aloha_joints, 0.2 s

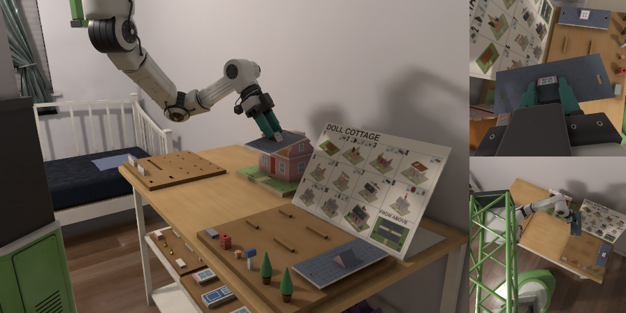R joints -4 44 77 117 -53 -82 4, 496 -440 1065, -12 -57 -81, -98 20 0, 39. Torso joints 573. Base. Camera -511 -815 1314, 85 43 -29, 44 -90 -3
[-0.068, 0.768, 1.342, 2.041, -0.918, -1.436, 0.066, 0.42, 0.573, 0.000, 0.000, 0.000]

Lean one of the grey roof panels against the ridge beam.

[-0.040, 0.827, 1.272, 1.997, -0.900, -1.526, -0.040, 0.31, 0.573, 0.000, 0.000, 0.000]
